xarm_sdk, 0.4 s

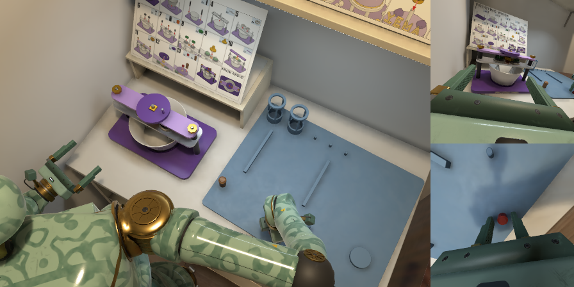R 48 -535 847, 0 0 -100, -99 12 0, 38. L 390 -64 979, 48 -88 4, -88 -48 -1, 110. Base. Camera -190 -333 2025, 43 -9 -90, -29 -96 -4
right.set_servo_cartesian([47.7, -535.4, 846.8, 179.8, 0.2, -96.9])
right.set_gripper_position(290)
left.set_servo_cartesian([390.5, -64.1, 979.1, -11.6, -87.6, 130.3])
left.set_gripper_position(850)
base.move(0.0, 0.0, 0.0)

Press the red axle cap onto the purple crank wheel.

right.set_servo_cartesian([47.7, -535.2, 844.7, 179.8, 0.1, -96.9])
right.set_gripper_position(0)
left.set_servo_cartesian([390.7, -63.8, 979.0, -11.0, -87.5, 129.7])
